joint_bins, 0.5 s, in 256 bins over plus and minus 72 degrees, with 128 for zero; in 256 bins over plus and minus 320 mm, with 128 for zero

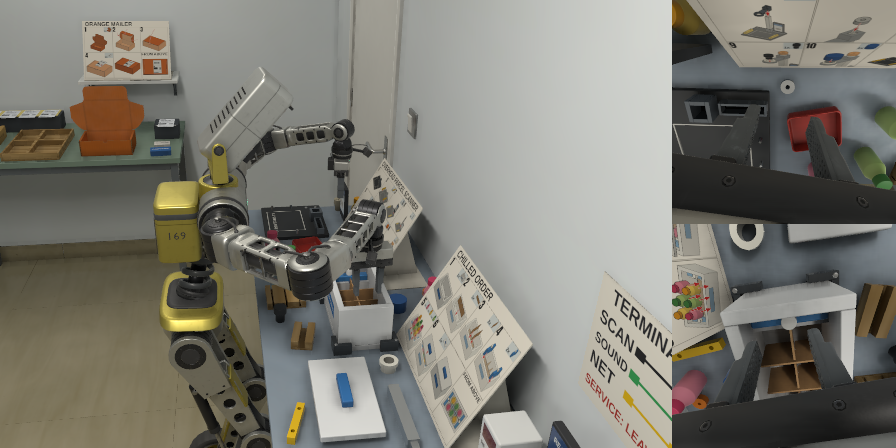R joints 99 56 -90 114 -83 95 -38, 401 -232 164, 1 -2 -100, -100 -10 0, 47. L joints 88 67 -73 101 93 -105 23, 424 349 186, 0 -1 -100, -18 -98 1, 47. Torso joints 424. Base. Camera 91 -1598 1019, 15 89 -44, 99 -15 3

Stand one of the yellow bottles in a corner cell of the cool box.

127 90 123 93 111 125 69 109 132 113 120 60 115 135 49 108 128 128 128 128
